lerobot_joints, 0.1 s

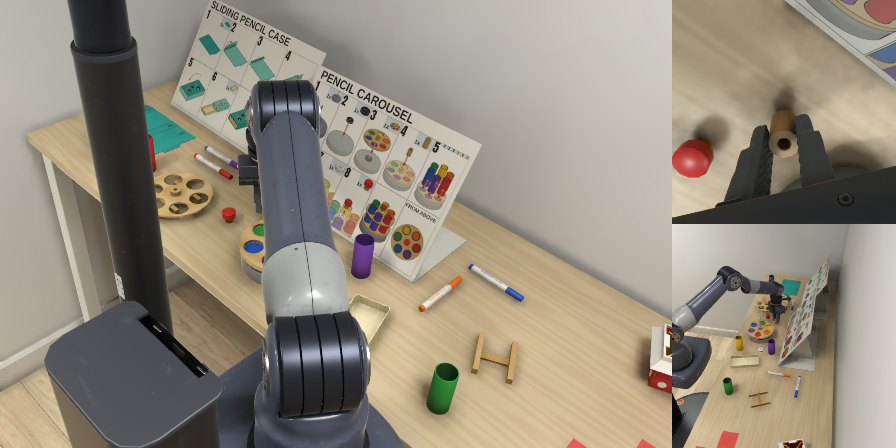R joints -54 73 42 -1 65 2, 437 509 34, 1 -1 -100, 79 -61 1, 21. Torso joints 538. Base. Camera -310 -324 907, 59 50 -63, 69 -72 7
{"j1.pos": -53.6, "j2.pos": 73.1, "j3.pos": 41.7, "j4.pos": -0.6, "j5.pos": 65.2, "j6.pos": 1.7, "grip.pos": 19, "t1.pos": 537.8, "forward.pos": 0.0, "left.pos": 0.0, "turn_left.pos": 0.0}

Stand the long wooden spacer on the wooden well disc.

{"j1.pos": -53.6, "j2.pos": 69.2, "j3.pos": 44.6, "j4.pos": -0.6, "j5.pos": 66.2, "j6.pos": 1.7, "grip.pos": 14, "t1.pos": 538.0, "forward.pos": 0.0, "left.pos": 0.1, "turn_left.pos": 0.0}
